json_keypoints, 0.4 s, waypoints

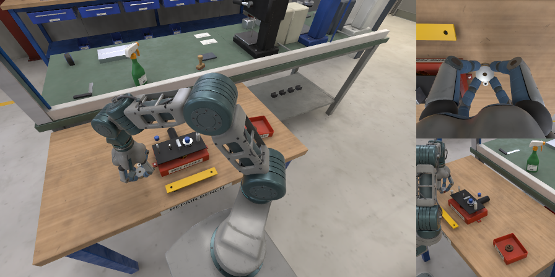R 439 180 83, 0 0 -100, 77 64 0, 34, tips 0 -28 157, 26 0 157, 0 25 157, -28 0 157. Base. Camera 8 126 687, 56 -31 -76, -48 -88 0
{"arm": {"points": [439.1, 179.7, 202.5, 418.3, 162.6, 82.5, 459.9, 197.5, 82.6], "thumb": [0.0, -28.0, 156.8], "index": [25.8, 0.0, 157.3], "middle": [0.0, 25.3, 157.0], "ring": [-27.5, 0.0, 157.1]}, "base": [0.0, 0.0, 0.000]}

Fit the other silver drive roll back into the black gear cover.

{"arm": {"points": [445.1, 164.8, 277.6, 429.9, 152.3, 157.5, 460.2, 177.7, 157.6], "thumb": [0.0, -13.9, 150.7], "index": [3.7, 0.0, 146.3], "middle": [0.0, 4.3, 146.0], "ring": [-4.4, 0.0, 146.1]}, "base": [0.8, 0.0, 0.000]}
